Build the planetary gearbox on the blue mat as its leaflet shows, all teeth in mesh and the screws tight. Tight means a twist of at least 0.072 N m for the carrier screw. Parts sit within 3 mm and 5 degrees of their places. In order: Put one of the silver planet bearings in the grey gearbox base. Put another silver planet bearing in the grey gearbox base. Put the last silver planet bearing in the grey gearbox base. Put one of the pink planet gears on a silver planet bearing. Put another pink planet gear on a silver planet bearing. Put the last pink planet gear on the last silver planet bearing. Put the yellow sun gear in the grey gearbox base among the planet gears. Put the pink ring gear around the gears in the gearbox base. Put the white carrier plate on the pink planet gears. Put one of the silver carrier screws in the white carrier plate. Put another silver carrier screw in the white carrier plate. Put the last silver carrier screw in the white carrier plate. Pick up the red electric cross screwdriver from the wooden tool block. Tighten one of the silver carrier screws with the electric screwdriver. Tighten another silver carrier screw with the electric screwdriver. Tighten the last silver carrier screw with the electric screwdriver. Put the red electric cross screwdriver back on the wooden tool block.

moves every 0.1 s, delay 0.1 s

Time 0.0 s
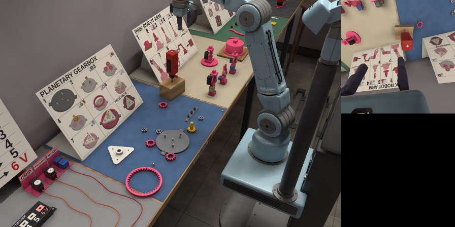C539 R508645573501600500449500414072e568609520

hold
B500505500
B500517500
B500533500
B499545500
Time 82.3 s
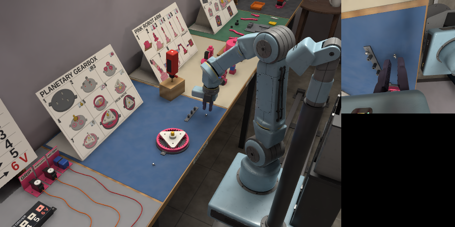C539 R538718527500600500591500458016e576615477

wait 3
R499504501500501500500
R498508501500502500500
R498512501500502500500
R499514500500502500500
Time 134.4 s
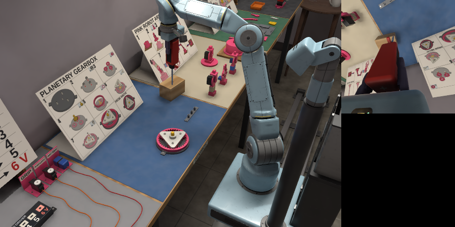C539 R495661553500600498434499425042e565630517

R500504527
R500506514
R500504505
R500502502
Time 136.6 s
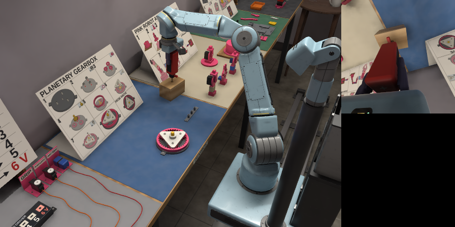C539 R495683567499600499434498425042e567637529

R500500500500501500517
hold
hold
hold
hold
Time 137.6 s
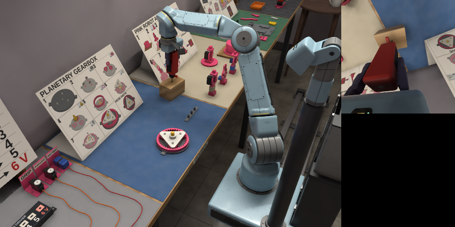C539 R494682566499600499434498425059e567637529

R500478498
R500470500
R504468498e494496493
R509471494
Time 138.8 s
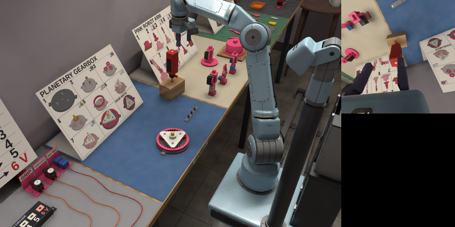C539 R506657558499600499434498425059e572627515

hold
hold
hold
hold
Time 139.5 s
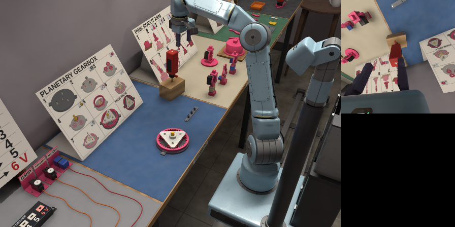C539 R506657558499600499434498425059e572627515

done
